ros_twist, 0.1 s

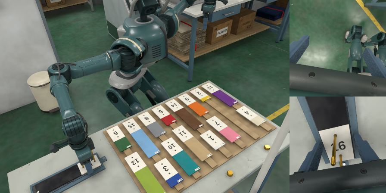R 128 -684 828, -1 -1 -100, -86 50 0, 66. L 273 359 1014, 1 1 -100, 1 -100 -1, 110. Base. Camera 609 -1002 1570, -40 66 -63, 88 48 -6

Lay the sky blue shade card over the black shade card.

right_twist: {linear: {x: 0.002, y: -0.001, z: 0.128}, angular: {x: 0.00, y: 0.00, z: 0.00}}
right_gripper: {position: 0.066}
left_twist: {linear: {x: 0.000, y: 0.000, z: 0.000}, angular: {x: 0.00, y: 0.00, z: 0.00}}
left_gripper: {position: 0.110}
cmd_vel: {linear: {x: 0.000, y: 0.000}, angular: {z: 0.00}}
